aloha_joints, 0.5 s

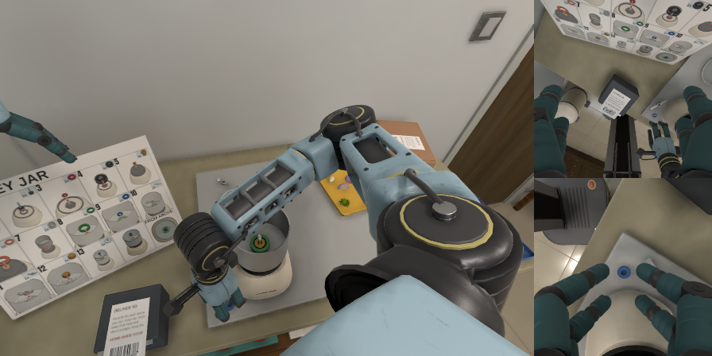R joints 70 51 -98 132 -115 80 -95, 311 -129 97, 0 3 -100, 100 -2 0, 25, tips 19 -20 131, 19 20 131, -19 20 131, -19 -20 131. L joints 110 -12 -104 23 -66 102 -55, 578 1 380, 0 0 -100, 0 -100 0, 112, tips 19 66 131, 19 -66 131, -19 -66 131, -19 66 131. Torso joints 818. Base. Head -46 46. Camera 110 -60 659, 47 -50 -72, -72 -69 0
[1.924, -0.217, -1.807, 0.395, -1.153, 1.772, -0.957, 1.00, 0.019, 0.066, 0.131, 0.019, -0.066, 0.131, -0.019, -0.066, 0.131, -0.019, 0.066, 0.131, 1.224, 0.883, -1.715, 2.304, -2.012, 1.389, -1.654, 0.22, 0.019, -0.020, 0.131, 0.019, 0.020, 0.131, -0.019, 0.020, 0.131, -0.019, -0.020, 0.131, 0.818, 0.000, 0.000, 0.000, -0.810, 0.807]

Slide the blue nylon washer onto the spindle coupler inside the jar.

[1.924, -0.217, -1.807, 0.395, -1.153, 1.772, -0.957, 1.00, 0.019, 0.066, 0.131, 0.019, -0.066, 0.131, -0.019, -0.066, 0.131, -0.019, 0.066, 0.131, 1.179, 0.864, -1.762, 2.257, -2.084, 1.329, -1.730, 0.22, 0.019, -0.020, 0.131, 0.019, 0.021, 0.131, -0.019, 0.021, 0.131, -0.019, -0.021, 0.131, 0.818, 0.000, 0.000, 0.000, -0.810, 0.807]
